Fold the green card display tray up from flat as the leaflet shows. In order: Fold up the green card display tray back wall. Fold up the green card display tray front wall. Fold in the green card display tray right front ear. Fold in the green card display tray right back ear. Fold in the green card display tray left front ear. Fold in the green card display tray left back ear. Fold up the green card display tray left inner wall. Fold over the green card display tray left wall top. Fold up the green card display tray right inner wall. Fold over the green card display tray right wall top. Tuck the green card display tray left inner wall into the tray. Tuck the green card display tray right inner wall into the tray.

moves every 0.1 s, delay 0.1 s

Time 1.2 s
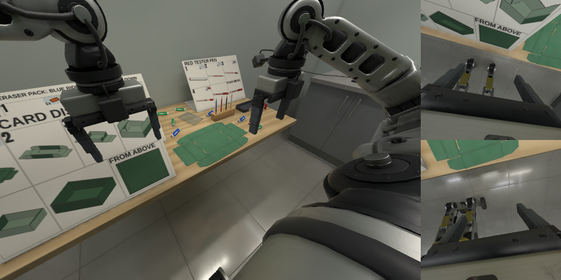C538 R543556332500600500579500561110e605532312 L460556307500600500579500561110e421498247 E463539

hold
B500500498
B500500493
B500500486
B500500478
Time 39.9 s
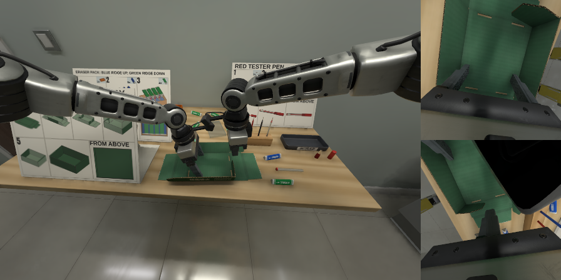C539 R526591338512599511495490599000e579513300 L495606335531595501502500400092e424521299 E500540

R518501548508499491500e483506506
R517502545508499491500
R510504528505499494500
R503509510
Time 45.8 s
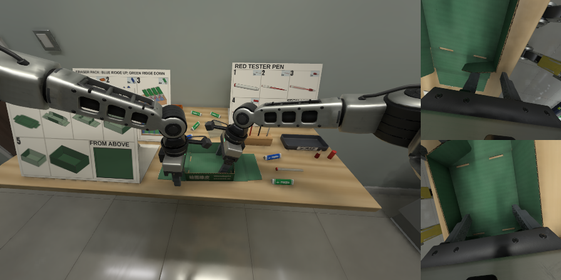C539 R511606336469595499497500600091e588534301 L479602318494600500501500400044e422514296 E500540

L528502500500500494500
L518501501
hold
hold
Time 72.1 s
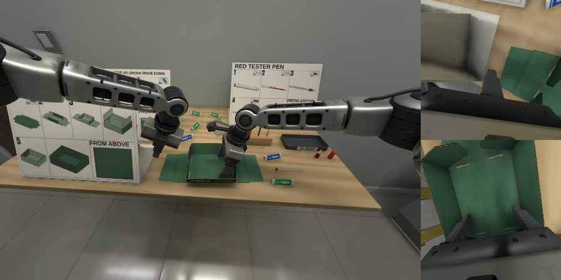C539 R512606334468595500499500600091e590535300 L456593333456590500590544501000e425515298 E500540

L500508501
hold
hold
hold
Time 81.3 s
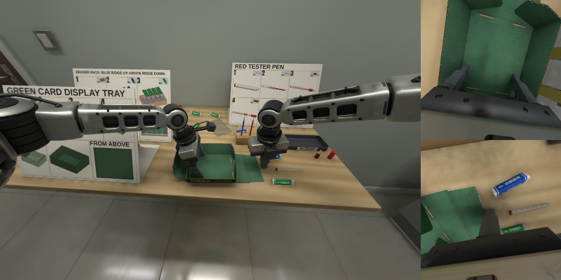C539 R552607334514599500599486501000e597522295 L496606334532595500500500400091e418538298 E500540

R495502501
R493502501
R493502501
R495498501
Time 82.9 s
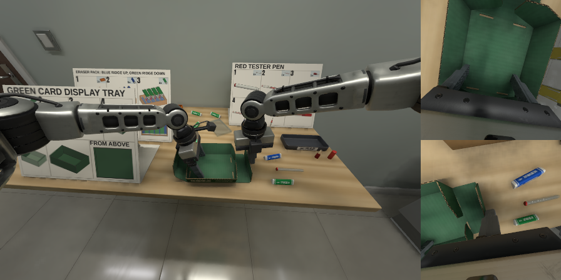C539 R540600334515599500599485501000e589518299 L496606334532595500500500400091e418538298 E500540

R499512501500500501500
R505514501500500502500
R508515501500500504500
R506512501500500505500
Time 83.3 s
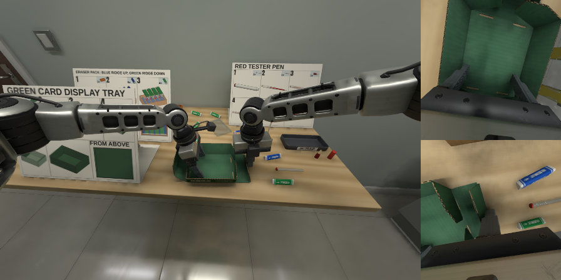C539 R540605334512599500599488501000e589521299 L496606334532595500500500400091e418538298 E500540

R501507501500500504500
R495503502
R491502501
R492498501
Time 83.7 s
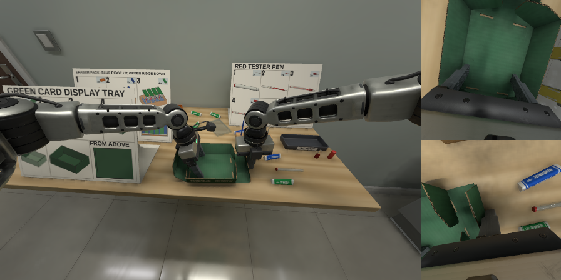C539 R540607334508600500600492501000e591523299 L496606334531595500500500400091e418538298 E500540

R493494501
R492489501500500500500
R490487501
R488487501500500500500
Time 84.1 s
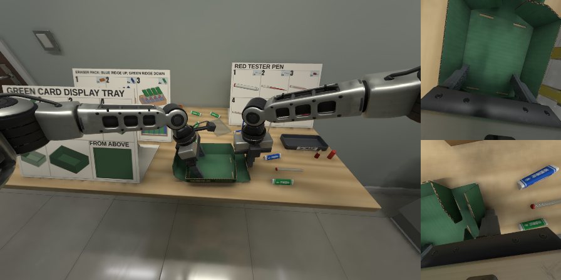C539 R539603334510599500599490500000e590522299 L496606334531595500500500400091e418538298 E500540

R486488501e490490502
R484489501500499500500e487490503
R482492501500500500500e487495504
R481495501500500500500
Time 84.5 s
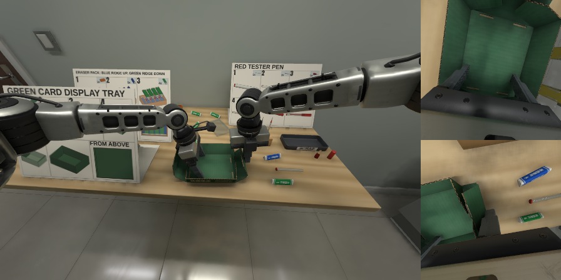C539 R535597334513599500599487501000e587518300 L496606334531595500500500400091e418538298 E500540

R481499501499500500500
R484501501499500499500
R488498501
R494486501
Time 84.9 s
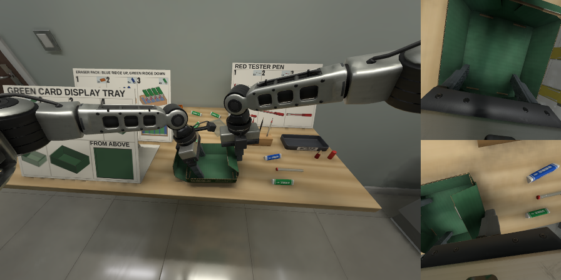C539 R528596334514599500599486501000e581517301 L496606334532595500500500400091e418538298 E500540

R500473502500499500500
R508468502499493499500
R512472501498487498500
R507485501498484499500e506492495
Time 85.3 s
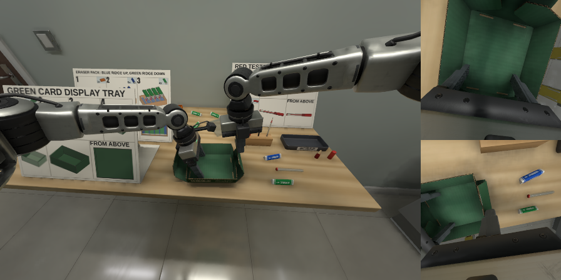C539 R529584334515599500599485508000e582513300 L496606334532595500500500400091e418538298 E500540

R501499502498482501500e501498499
R498505502498481502500
R497505502498482502500
R497504502498482501500
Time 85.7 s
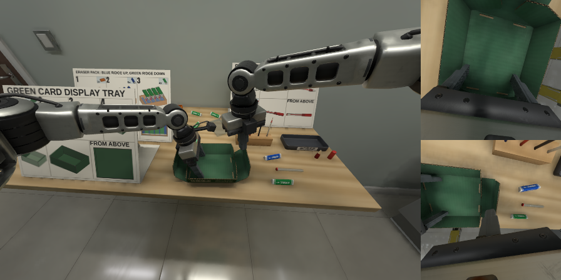C539 R530583334513599502593487535000e584512298 L496606334532595500500500400091e418538298 E500540

R497504502498482501500
R497504502499482502500
R497505502499482502500
R497505501498482502500
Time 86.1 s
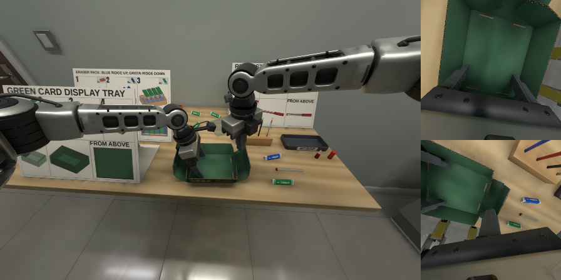C539 R528584334510599503580490560000e585514299 L496606334532595500500500400091e418538298 E500540

R497504501498482502540e501502500
R497504502498482502540
R497504502498482501540
R497505501499482501540
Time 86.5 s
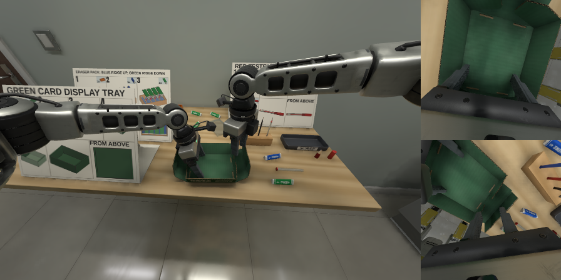C539 R527585334507600503560494580049e585515299 L496606334532595500500500400091e418538298 E500540

R497505501499482502540
R497504501498482502525
R496504501498482502500
R497505501498482502500
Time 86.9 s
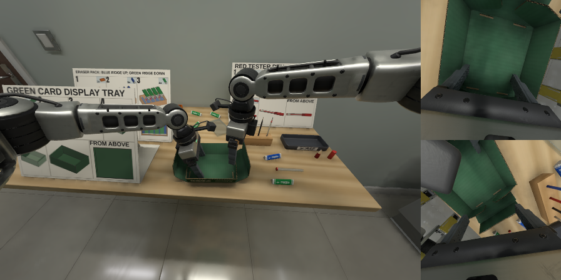C539 R525587334504600502535497594102e586518300 L496606334532595500500500400091e418538298 E500540

R497504502498482502500e500503501
R497504502499482502500e499501501
R497504501499483502500
R499503501499490501500
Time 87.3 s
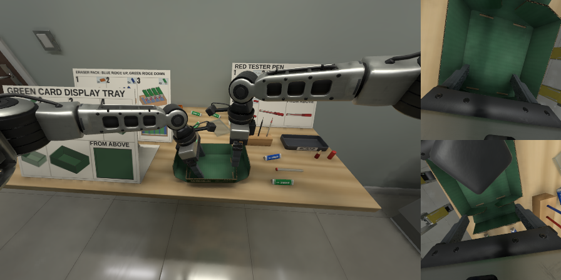C539 R524588334501600501508499600102e586520300 L496606334532595500500500400091e418538298 E500540

R500502501499497500500
hold
hold
R502507501500498500500
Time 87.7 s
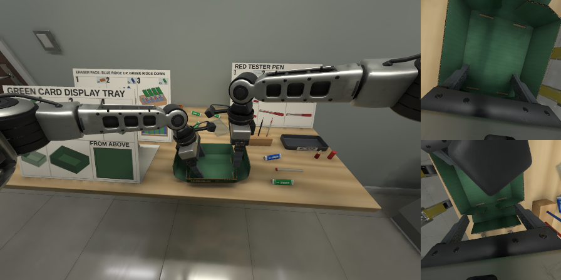C539 R524589334500600500502500600102e586521300 L496606334532595500500500400091e418538298 E500540

R503514501500497500500
R502516501500498500500
R501514501500499501500
R500511501500500504500
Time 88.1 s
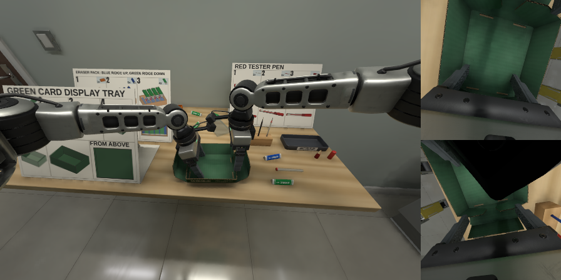C539 R524594334500600500499500600102e587523301 L496606334532595500500500400091e418538298 E500540

R499511501500500507479
R499514501499500509500
R499514501499501508476
R501515501499501505500
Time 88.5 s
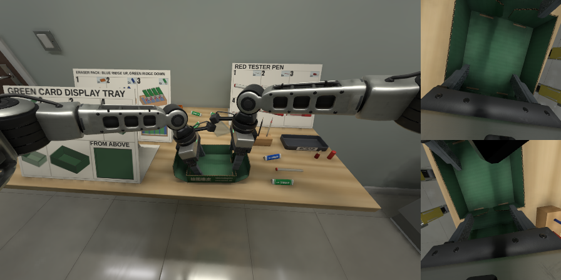C539 R524596334488599501499499600063e592527299 L496606334532595500500500400091e418538298 E500540

R500513502 L500509499
R500513502 L500491499
L501470499
R500513502500500499500 L500459502
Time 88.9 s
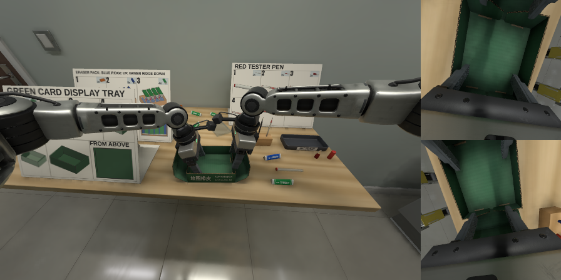C539 R524596334485599500499500600062e593528299 L496603333531595500500500400092e418537298 E500540

L499464502
L499469502e499481498
L497473502500500501478e500481498
L486484503500499507500e500485498
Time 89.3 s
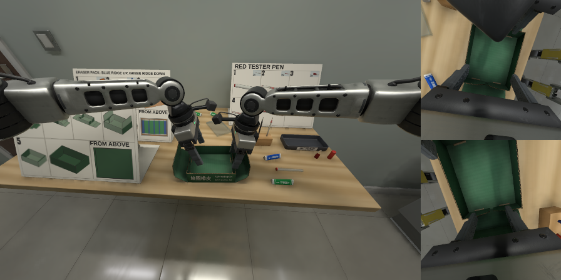C539 R524596334486599500499500600062e593528299 L496586334531595500501500400092e417529297 E500540

R500513502 L476496504500498514500
L472502504499498516500
L472503504499499516500
L471503505500499517500
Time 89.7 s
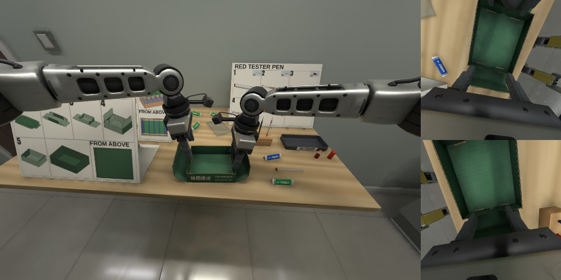C539 R524596334486599500499500600062e593528299 L485584334512599500503500400070e417523297 E500540

L471502505500498517500
L472501504500498516500
L475501504500498515500
L484502503499499510500
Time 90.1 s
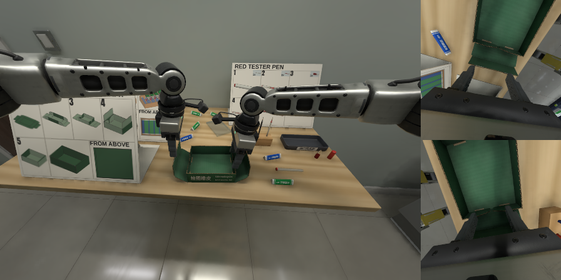C539 R524596334486599500499500600062e593528299 L473584335487599501505501400070e420520297 E500540

L494501502
hold
L500501502500500500500
L500502502
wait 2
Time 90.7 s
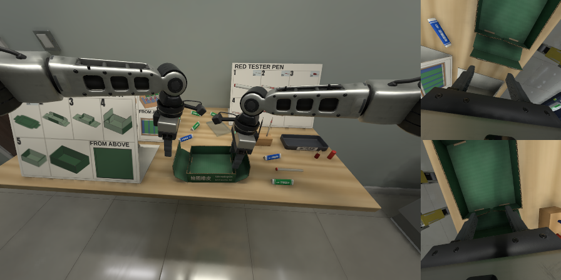C539 R524596334486599500499500600062e593528299 L470584336481598500506501400070e421519297 E500540

hold
L500513501500499500500e501502501
L499525501500497499500e500508502
L499529502500497499500e499512502
L500526502501496498500e499512502
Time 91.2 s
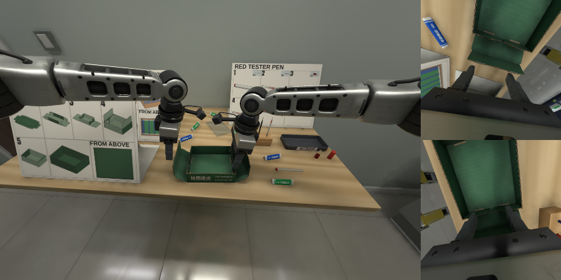C539 R524596334486599500499500600062e593528299 L470589335482598500508501400070e421521298 E500540

L506512502501493496500
L511500501501489494500
L515495501502485493500
L513496500502484493500
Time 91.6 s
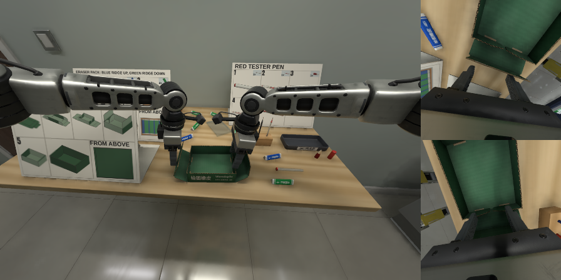C539 R524596334486599500499500600062e593528299 L472594335487599500519502402070e420524298 E500540

L512499500501485493500
L512502500500486493500
L513504500500485495500
L513505499500485497500
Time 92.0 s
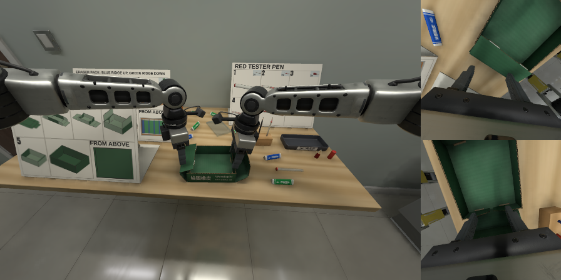C539 R524596334486599500499500600062e593528299 L478593335497600500541501409070e419524298 E500540

L515506499500487499500e510499504
L515508499500489500500e511498504
L514511500500493500500
L511513501500499500500
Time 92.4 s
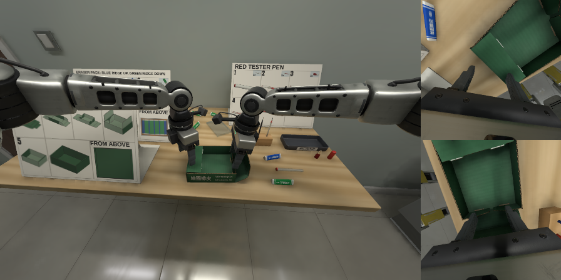C539 R524596334486599500499500600062e593528299 L484594334500600500559500419069e423525299 E500540

L504511503500506500500
L499511504500511500500
L497510504500514500500
L496507504502514501500
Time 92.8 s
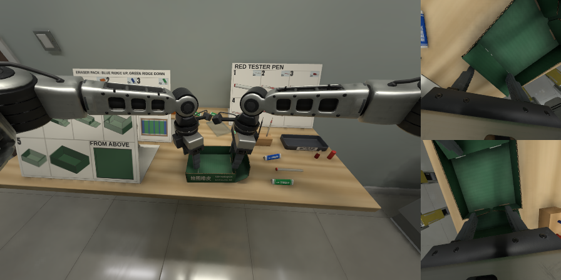C539 R524596334486599500499500600062e593528299 L486599334500600500551500414070e425528300 E500540

L496502504507508503500
L496499503513502506500
L497496501516501508500
L498494501517501508500
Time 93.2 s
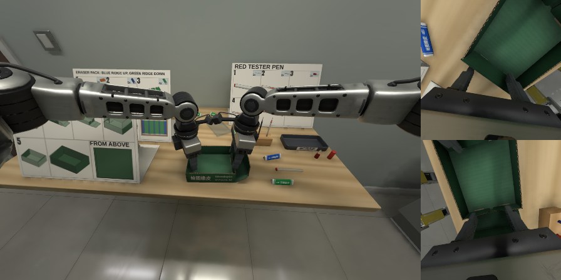C539 R524596334486599500499500600062e593528299 L485599335496599510543511410070e424526300 E500540

L499494501516504508500e508483499
L500495501514509507500
L500498502509514504500
L500502502503516502500
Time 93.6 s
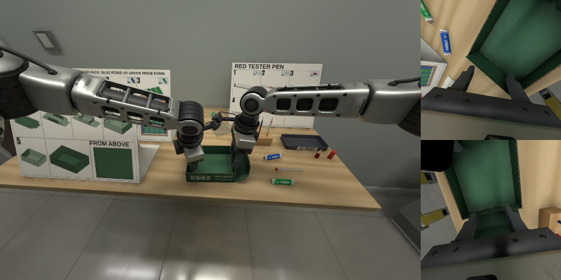C539 R523596334486599500499500600062e593528299 L486596334487593534535536414070e427520300 E500540

L499507503500514502500
L497512503500511501500
L496515502
L495517502499502502500
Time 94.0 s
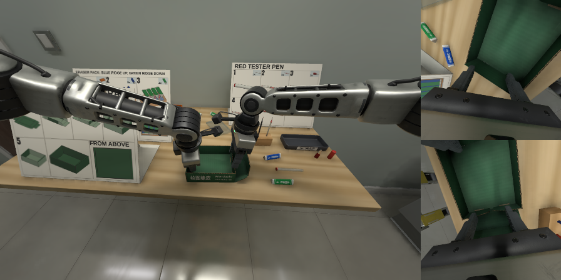C539 R523596334485599500499500600062e592528299 L487597335494592539517540410070e424520299 E500540

L495517502
hold
hold
L494505502496498501500
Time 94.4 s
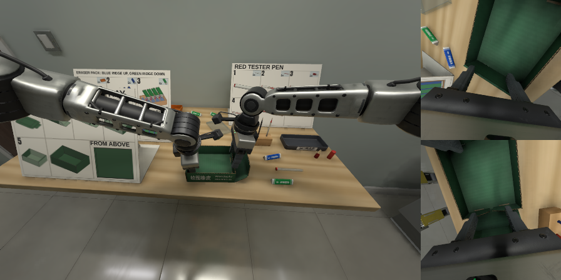C539 R523596334485599500499500600062e592528299 L487598335494590542514543411070e425521300 E500540

L494497502
L493497503496500500500
L495499502497502500500
L495502501498502501500
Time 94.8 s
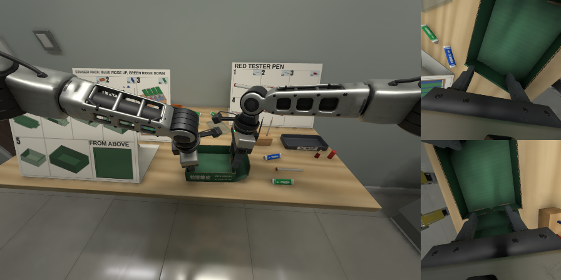C539 R523596334485599500499500600062e593528299 L486597335495591540515540410070e424520298 E500540

L496504501
L496507501e503499501
L496509501
L496513501
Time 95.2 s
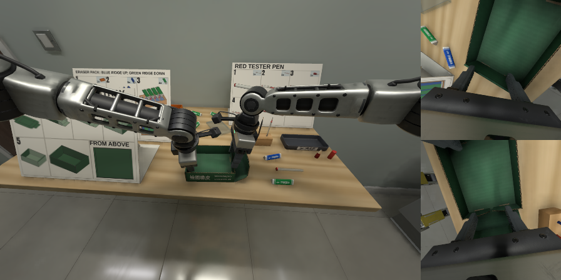C539 R523596334485599500499500600062e593528299 L486598335496592540514540409070e423520298 E500540

L496516501
L496515501498500502500
hold
hold
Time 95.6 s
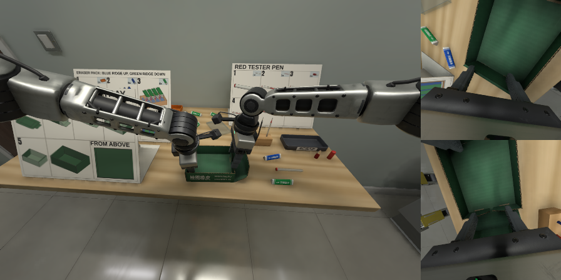C539 R523597334485599500499499600062e593528299 L486599336496591542513542410070e424521299 E500540

L497505501496496501500
L499495502495492501500
L502480503491497500500
R503511500 L505469503487505499500
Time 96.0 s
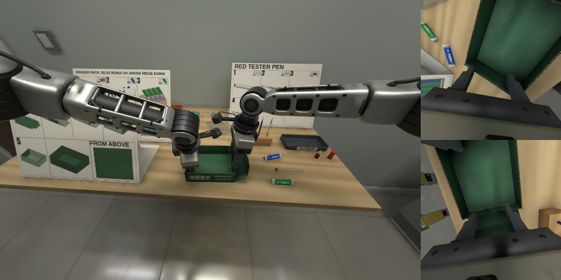C539 R523596334485599500499500600061e593528299 L486598335492592539518540410070e425520299 E500540

R503501500 L503481502486508498500
R503488500e501490498 L500500500486507498500
R501471501e501484497 L497507498487506499500
R503463501500500499509e501481496 L496507497487507499500
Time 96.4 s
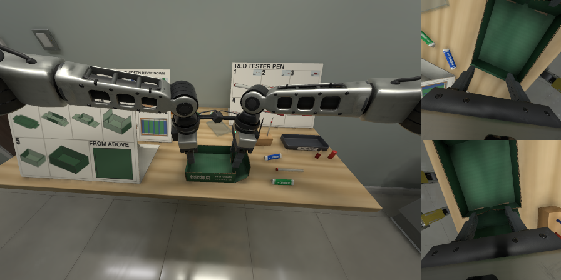C540 R524594333486599500499500600060e593526298 L487590335498598521510521403070e423519297 E500540

R510477501500501494500 L497507497487507499500
R518494503500502488500 L497508498488506500500
R521501504500503486500 L498509499493504500500
R521501503500503486500 L499510500
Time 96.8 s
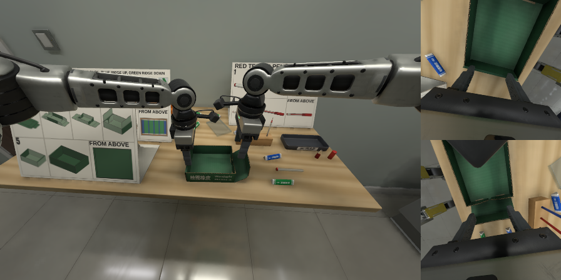C540 R528584334495600500501500600069e592520297 L486593334500600502501502400070e424523299 E500540

R520500503500503486500 L500510500
R518500503500503487500 L500511500
R512501503500501491500 L499512500e502501501
hold
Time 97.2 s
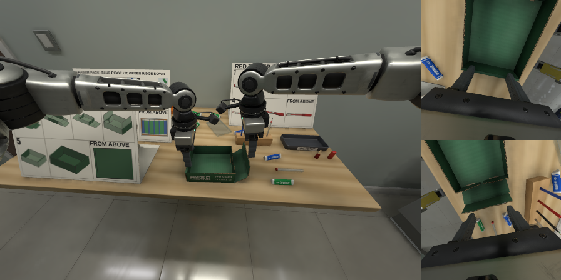C539 R537584336516599500505499600069e589517298 L486595335500600500499500400069e424525300 E500540

R501502501
hold
R501501501
hold
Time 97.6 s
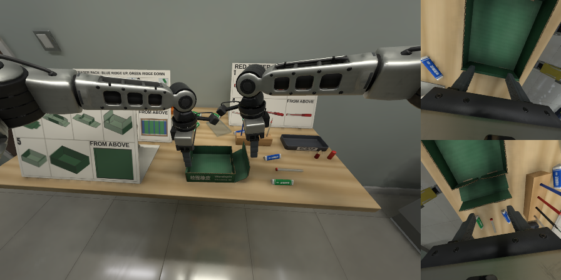C539 R538584336519598501505498600069e588517299 L486595335500600500499500400069e425524300 E500540

R500502501499501500500
R500512501500502500500
R501523501500503501500
R502528501500504501500e501510502
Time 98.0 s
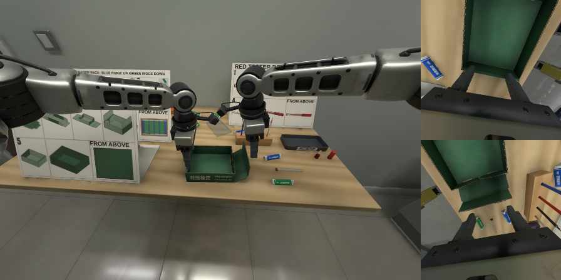C539 R539586336519598500506499600069e588518299 L486595335500600500499500400069e425524300 E500540

R501526501500503501500
R495514501
R491502501501502501500
R491496501502506503500
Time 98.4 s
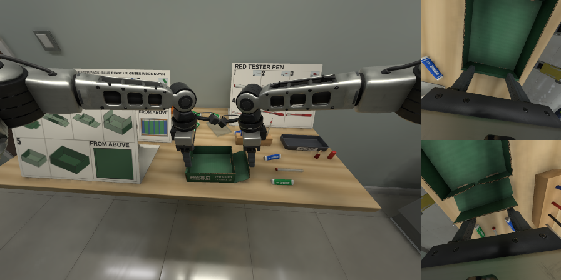C539 R538596336518598499511499599069e588522300 L486595335500600500499500400069e425524300 E500540

R492497501502511506500
R492497500502514507500
R490497500501515507500
R488499500501515507500
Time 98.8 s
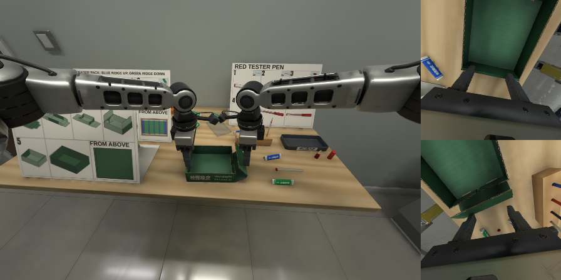C539 R535594336511599500525497597069e589522299 L486595335500600500499500400069e425524300 E500540

R487501500501515506500
R487503500501515505500e497499501
R487505499500515503500
R486506499500514501500
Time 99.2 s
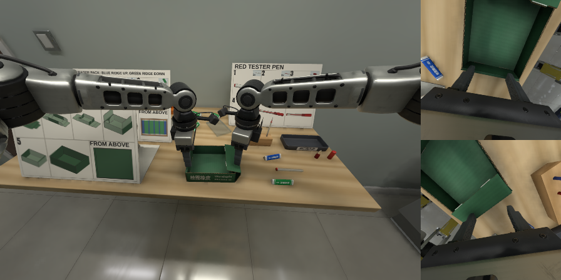C539 R529594335501600500547499588070e589522299 L486595335500600500499500400069e425524300 E500540

R485507499500511500500
R486511500500506500500
R488513501500501500500
R495512502500495500500
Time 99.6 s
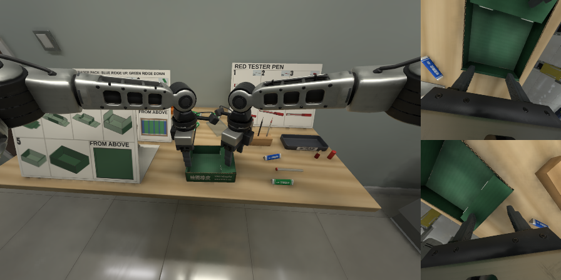C539 R523595334500600500561500580069e585523301 L486595335500600500499500400069e425524300 E500540

R501510503500489500500
R504509504500486500500
R505507504501486499500
R504502503507492496500
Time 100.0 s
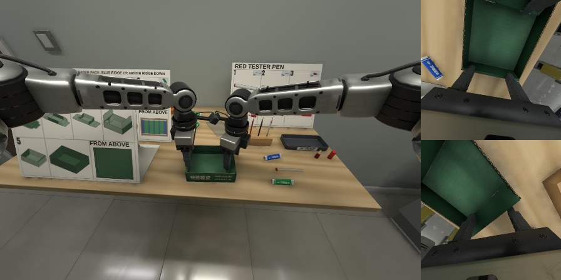C539 R523599335500600499549500587070e584526302 L486595335500600500499500400069e425524300 E500540

R504498501513497493500e499486498
R503496501516499492500e495481498
R503494500517499491500
R502494500516496491500
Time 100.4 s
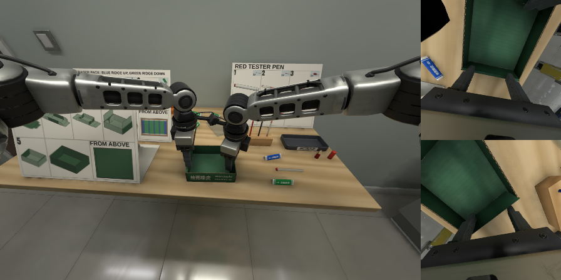C539 R523599335507598516542482589070e583521301 L486595335501600500499500400069e425524300 E500540

R500495501514492493500
R500498502509487496500
R501500503503484498500
R503502503500485498500
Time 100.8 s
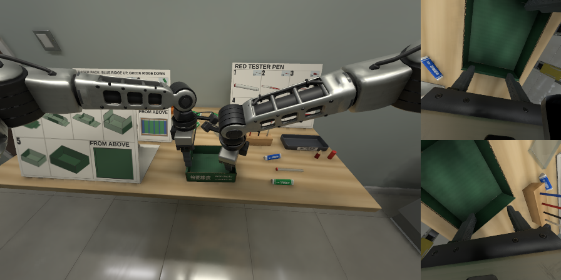C539 R523596335511592537530461587070e581517301 L486595335501600500499500400069e425524300 E500540

R505503502500488498500
R506505502500493498500
R507506502
R506509502
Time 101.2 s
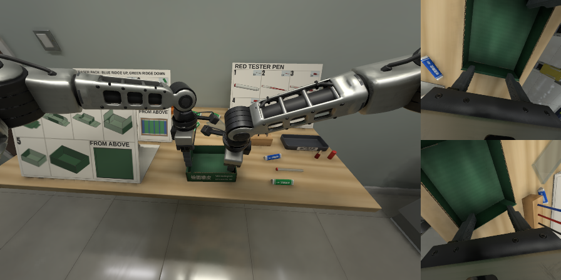C539 R522597335505592539515461591070e584517300 L486595335501600500500500400069e425524300 E500540

R505512502
R506515502
R506517502
R506517502
